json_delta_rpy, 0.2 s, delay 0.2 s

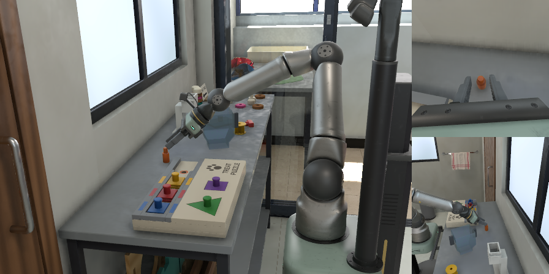R 540 -153 70, 74 19 -64, 24 -97 0, 36. Camera 107 1162 569, 21 -92 -33, -98 -21 -3

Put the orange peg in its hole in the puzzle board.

{"arm": {"position": {"x": 5.4, "y": 0.9, "z": -19.3}}}
